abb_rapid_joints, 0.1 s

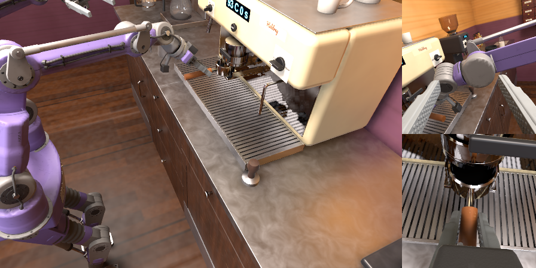R joints -20 16 88 -24 42 31, 641 -1 201, 70 0 -71, 0 -100 0, 22. L joints 36 -24 78 89 100 74, 324 123 430, 44 -90 -7, -89 -42 -15, 80. Torso joints 287. Camera 252 -826 744, 30 66 -69, 92 -40 1
T_ROB_R: MoveAbsJ [-20.0,16.3,88.4,-24.1,41.8,30.8], vmax, fine, tool0;
T_ROB_R: g_MoveTo 22.3;
T_ROB_L: MoveAbsJ [35.9,-23.6,78.2,89.4,99.6,74.3], vmax, fine, tool0;
T_ROB_L: g_MoveTo 80.0;
Set_torso [287.3];

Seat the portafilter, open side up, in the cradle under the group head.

T_ROB_R: MoveAbsJ [-19.3,19.6,86.9,-23.9,40.9,30.1], vmax, fine, tool0;
T_ROB_R: g_MoveTo 0.3;
T_ROB_L: MoveAbsJ [35.9,-23.6,78.2,89.4,99.7,74.3], vmax, fine, tool0;
